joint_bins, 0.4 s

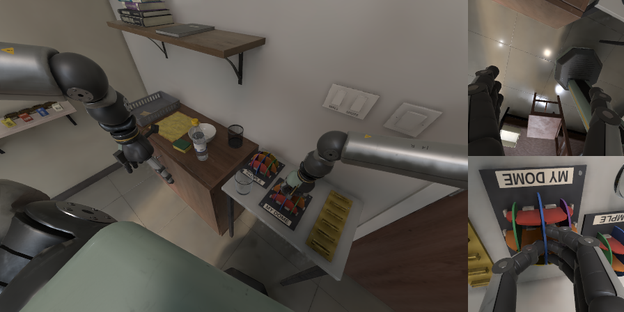R joints 98 21 -112 103 -63 -4 96, 525 -48 888, 15 9 -98, 25 96 13, 0, tips 0 -10 145, 23 8 146, 0 7 147, -23 7 146. L joints 18 124 -12 142 -68 25 -132, 297 406 1053, 0 0 -100, 0 -100 0, 126, tips 0 76 145, 23 -74 147, 0 -74 147, -23 -74 147. Torso joints 737. Base. Camera 126 34 1463, 62 27 -74, 41 -91 0

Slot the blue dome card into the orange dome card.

128 128 128 128 128 128 128 14 128 124 128 128 132 128 128 132 128 128 132 128 128 128 128 128 128 128 128 255 128 128 128 128 128 128 128 128 128 128 128 128 128 128 128 128
